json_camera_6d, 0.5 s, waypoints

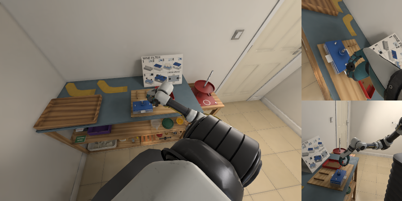R 8 6 777, 1 64 77, -66 -58 49, 24, tips 15 27 124, 24 65 125, 7 67 125, -10 41 57, -22 41 51. Base. Head -41 50. Camera 1539, 0 -64 -77
{"arm": {"position": [0.008, 0.006, 0.777], "rotation": [-0.753, 0.509, -0.416, -0.658, -0.576, 0.486], "gripper": 0.024, "thumb": [0.015, 0.027, 0.124], "index": [0.024, 0.065, 0.125], "middle": [0.007, 0.067, 0.125], "ring": [-0.010, 0.041, 0.057], "little": [-0.022, 0.041, 0.051]}, "base": [0.000, 0.000, 0.000], "head": [-0.711, 0.868]}

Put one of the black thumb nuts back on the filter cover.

{"arm": {"position": [-0.055, -0.001, 0.778], "rotation": [-0.445, 0.687, -0.574, -0.895, -0.336, 0.292], "gripper": 0.008, "thumb": [0.016, 0.045, 0.119], "index": [0.023, 0.058, 0.123], "middle": [0.006, 0.058, 0.122], "ring": [-0.010, 0.043, 0.056], "little": [-0.021, 0.041, 0.051]}, "base": [0.000, 0.000, 0.000], "head": [-0.710, 0.868]}
